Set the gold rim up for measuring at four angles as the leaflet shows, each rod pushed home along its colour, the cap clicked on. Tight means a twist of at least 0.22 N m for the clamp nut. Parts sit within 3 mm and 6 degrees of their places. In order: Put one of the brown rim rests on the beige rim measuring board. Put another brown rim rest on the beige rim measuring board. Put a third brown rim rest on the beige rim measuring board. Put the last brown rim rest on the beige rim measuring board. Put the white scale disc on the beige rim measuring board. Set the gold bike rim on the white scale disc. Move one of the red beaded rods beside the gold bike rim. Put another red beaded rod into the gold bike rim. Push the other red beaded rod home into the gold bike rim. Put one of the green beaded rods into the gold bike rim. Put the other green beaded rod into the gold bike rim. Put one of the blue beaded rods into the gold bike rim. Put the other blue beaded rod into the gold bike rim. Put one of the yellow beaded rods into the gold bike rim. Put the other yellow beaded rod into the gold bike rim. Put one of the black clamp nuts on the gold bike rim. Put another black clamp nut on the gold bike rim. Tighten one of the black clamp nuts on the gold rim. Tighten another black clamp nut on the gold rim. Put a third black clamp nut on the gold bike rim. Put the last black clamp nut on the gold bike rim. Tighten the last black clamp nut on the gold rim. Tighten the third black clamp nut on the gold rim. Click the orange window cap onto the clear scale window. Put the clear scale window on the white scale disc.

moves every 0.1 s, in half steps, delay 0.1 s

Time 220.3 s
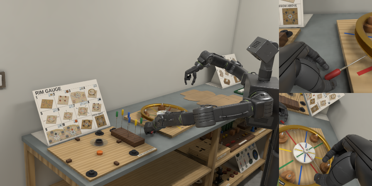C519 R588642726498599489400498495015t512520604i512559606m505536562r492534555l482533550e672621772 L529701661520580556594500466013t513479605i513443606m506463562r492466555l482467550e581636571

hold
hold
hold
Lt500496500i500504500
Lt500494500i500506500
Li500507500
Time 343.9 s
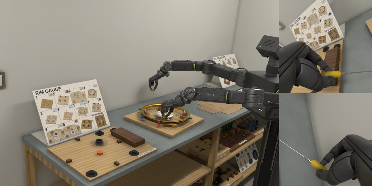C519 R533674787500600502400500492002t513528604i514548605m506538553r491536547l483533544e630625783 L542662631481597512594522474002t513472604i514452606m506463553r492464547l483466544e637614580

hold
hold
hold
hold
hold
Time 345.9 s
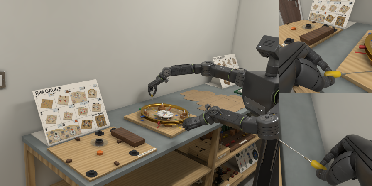C519 R532685786500600501400500492002t513528604i514548605m506538553r491536547l483533544e628628781 L576683642476576561595507530001t513472604i514452606m506463553r492464547l483466544e652640562

hold
L512506502506496500500
hold
L504500499
hold
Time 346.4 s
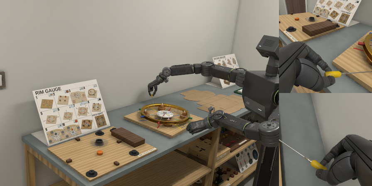C519 R532685786500600501400500492002t513528604i514548605m506538553r491536547l483533544e628628781 L581686644473570566593501536001t513472604i514452606m506463553r492464547l483466544e656648561

hold
hold
hold
R504496499
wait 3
R506500487 L501500513500498500500
R506502476 L498502522497496499500
R505512474498498501500 L498510527
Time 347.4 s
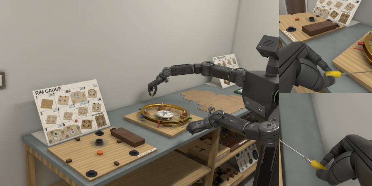C519 R532685786500600501400500492002t513528604i514548605m506538553r491536547l483533544e629628782 L581686645473571566593501537001t513472604i514452606m506463553r492464547l483466544e655648561

R505518481 L498518522
R504518490 L501518513
R504510494500500500500
hold
R503498497
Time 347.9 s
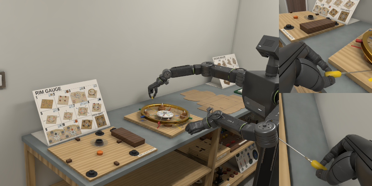C519 R533688783500600500400500492002t513528604i514548605m506538553r491536547l483533544e629628782 L580689648473571564593501538001t513472604i514452606m506463553r492464547l483466544e653650564

hold
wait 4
L501498497
hold
hold
hold
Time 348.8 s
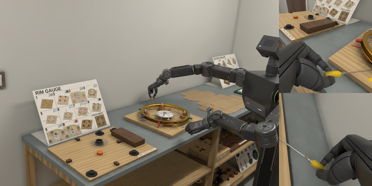C519 R533688783500600500400500492002t513528604i514548605m506538553r491536547l483533544e629628782 L580689648473571564593501538001t513472604i514452606m506463553r492464547l483466544e653651564

R503486497 L500486500
R503476497 L501476502503500501500e493484499
R503474497 L501476502
R503482497499500498500
hold
hold
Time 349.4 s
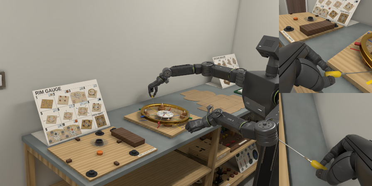C519 R533685782500600500400500492002t513528604i514548605m506538553r491536547l483533544e629628782 L580686649472571565593501538001t513472604i514452606m506463553r492464547l483466544e652649564

hold
hold
L503498501500502500500
R502496495501498502500 L501498504
R501496491 L500500506501502502500
R502498488 L501500508
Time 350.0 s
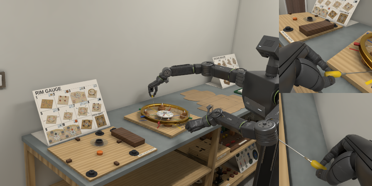C519 R532685782500600500400500491002t513528604i514548605m506538553r491536547l483533544e629628782 L579686649473571565593501537001t513472604i514452606m506463553r492464547l483466544e652648564

R504498488 L499500509
R504500488 L499500509
R503500486 L499500509
R503500486 L500500511
R504498488 L499500509
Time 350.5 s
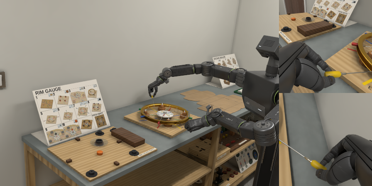C519 R532685780500600500400500491002t513528604i514548605m506538553r491536547l483533544e629628782 L579686651473570566593502537001t513472604i514452606m506463553r492464547l483466544e651649565

R505498491
hold
hold
hold
hold
R497502486496496501500 L503504512502498499500
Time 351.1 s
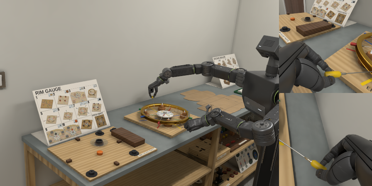C519 R533685779500600500400500491002t513528604i514548605m506538553r491536547l483533544e629628782 L578686652473570566593502537001t513472604i514452606m506463553r492464547l483466544e650650566

R491506473494488500500 L501510525506496500500
R487512456489480500500 L501516540510490503500
R482514445488472498500 L498518550512486504500
R486516437486466497500 L497518557513484506500e480548553
R489514435486464497500 L495518558513484506500e480548558
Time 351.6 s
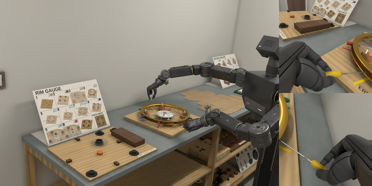C519 R530687772501600495402500480002t513528604i514548605m506538553r491536547l483533544e626629780 L578688658469567567591500542001t513472604i514452606m506463553r492464547l483466544e649654570

R496512437486464497500 L493514557514484507500e483544559
R502510441488468496500 L491512553513484506500e484542558
R506504446490472496500 L491508549511486506500e485534553
R509504453492478497500 L490506540508490503500e486526546
R511498463496486500500 L489500532503494503500e485514538
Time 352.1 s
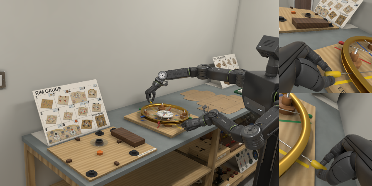C519 R529690761506599487409500459002t513528604i514548605m506538553r491536547l483533544e620632775 L576691669460560569586500551001t513472604i514452606m506463553r492464547l483466544e645663581

R514498471501492502500 L491498525500496500500e485504532
R514496475 L491498521
R514498477 L493498520
R513498480500500500500 L494498517
R512498480 L493498516
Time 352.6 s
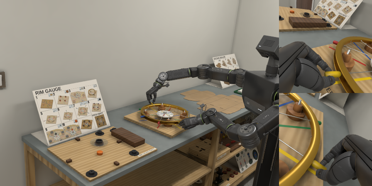C519 R531690755506599487411499455002t513528604i514548605m506538553r491536547l483533544e621632775 L573691674458560568585500552001t513472604i514452606m506463553r492464547l483466544e643664587

R510496483 L495498515
R509496486 L496498510
L499498507
hold
R505496496
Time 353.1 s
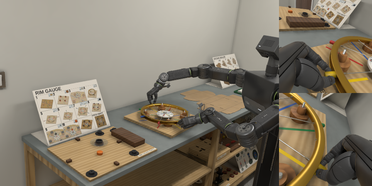C519 R532690753506599487411499455002t513528604i514548605m506538553r491536547l483533544e622632776 L572691677458560568585500553001t512472604i514452606m506463553r492464547l483466544e642665590

hold
hold
hold
Rt501505498i501494498l500500501 Lt502494498i501506498l500501501
Rt501500500i500499500l500500501 Lt501500500i500501500l500500501
Rt500499500i500501500l501500500 Lt500501500i500499500l500499500
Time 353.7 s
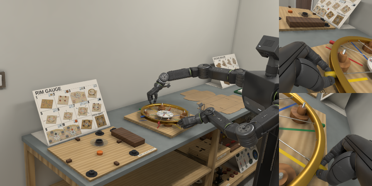C519 R532690753506599487411499455002t512528604i514548605m506538553r491536547l482533544e622632777 L572691677458560568585500553002t512472604i514452606m506463553r492464547l482467545e642665590

Rt500499500i500502500l500500499 Lt500502500i500499500l500499499
Rt500498500i500502500 Lt500502500i500498500
Rt500497500i499503500 Lt500503500i500497500
Rt500494500i499508500m500499504r500499503l500500502 Lt500507500i499491499m500501503r500502502l501501502
Rl501500503 Lt501506500m500501506r500502503l500501503
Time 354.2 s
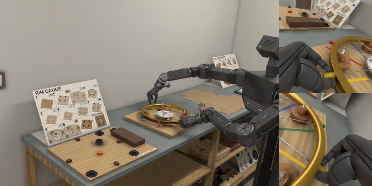C519 R533690752506599487411499455007t512524604i513551605m506538553r491536547l482533544e622632776 L572691677458560568585500552007t512476605i514448606m506463553r492464547l482466544e641665591

Ri500506500m500499506r500499506l501499503 Lt501503500i499494499m500501506r500502504
Rm500500505r500499504l500500504 Lm500500505r500501505
Ri500501500r500500503 Lm500500503l500500501
Rr500500502 Lr500499503l500500501
R500490504m499500502 L507492491m499500501r500500502l500500501
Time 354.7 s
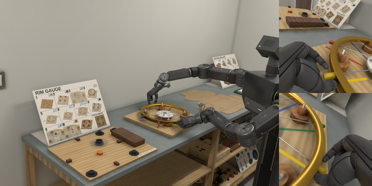C519 R533690752506599487411499455015t512520604i513559606m506537560r491535553l482533549e622632776 L572691677458560568585500552015t513480604i513441605m506464561r492467554l482467547e641665591

R492478518l501500501 L513482480l500500501
R489460511501498502500r500499501e486486491 L517464467496502500500r500500501l501500501
R488442487503494501500m500500501 L514444460490506497500l501500502e494452457
R489436446505486502500 L512438454481514497500
R489446408506480504500 L512446444474520495500
